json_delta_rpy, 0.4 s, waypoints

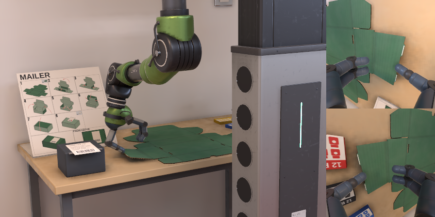R 374 -227 37, 0 42 -91, 0 91 42, 51, tips 0 -38 132, 12 31 131, -12 31 131. L 376 211 37, 1 -41 -91, 0 91 -41, 52, tips 0 38 131, 12 -30 130, -12 -30 130. Base. Camera -1144 843 492, 88 -43 -20, -44 -90 -3

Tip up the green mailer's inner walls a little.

{"right": {"position": {"x": -1.0, "y": 25.9, "z": 31.5}, "rotation": {"roll": 0.4, "pitch": 0.1, "yaw": 0.0}, "grip": 0.32, "thumb": {"thumb_x": 0.0, "thumb_y": 10.4, "thumb_z": -3.4}, "index": {"index_x": 0.0, "index_y": 0.1, "index_z": -0.1}, "middle": {"middle_x": 0.0, "middle_y": 0.1, "middle_z": -0.1}}, "left": {"position": {"x": -1.1, "y": -26.8, "z": 31.7}, "rotation": {"roll": -0.4, "pitch": 0.1, "yaw": 0.0}, "grip": 0.32, "thumb": {"thumb_x": 0.0, "thumb_y": -11.8, "thumb_z": -3.6}, "index": {"index_x": 0.0, "index_y": -0.1, "index_z": -0.1}, "middle": {"middle_x": 0.0, "middle_y": -0.1, "middle_z": -0.1}}, "base": {"forward": 0.1, "left": 0.0, "turn_left": 0.0}}
